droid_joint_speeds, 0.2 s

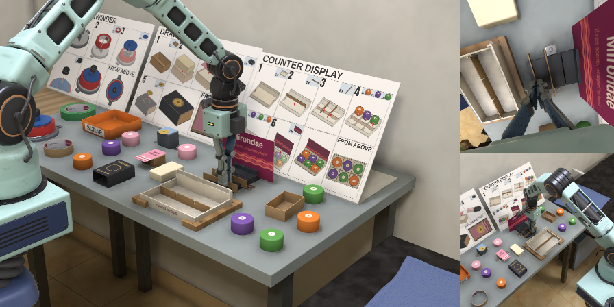R joints -14 52 -22 89 25 44 68, 582 -11 36, 0 0 -100, 100 5 0, 1. Torso joints 372. Base. Camera -462 -1049 739, 66 64 -40, 70 -71 0

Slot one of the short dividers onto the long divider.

[0.00, 0.01, 0.00, -0.02, 0.00, 0.01, 0.00, 1.00, 0.000, 0.000, 0.000, 0.00]
